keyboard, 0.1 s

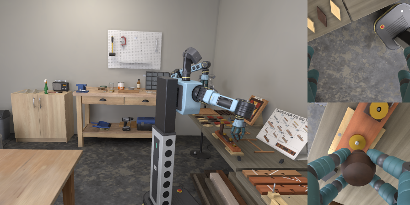R 625 545 1453, 0 100 0, 83 0 55, 19, tips 20 -18 130, 19 18 129, -19 17 130, -19 -18 129. L 473 274 1943, 0 100 0, -34 0 -94, 112, tips 18 66 131, 19 -66 131, -19 -66 131, -19 66 131. Base. Camera 660, 1 21 98, 100 -4 0

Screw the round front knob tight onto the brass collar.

R> a2 f5 w2 x15 L> x1
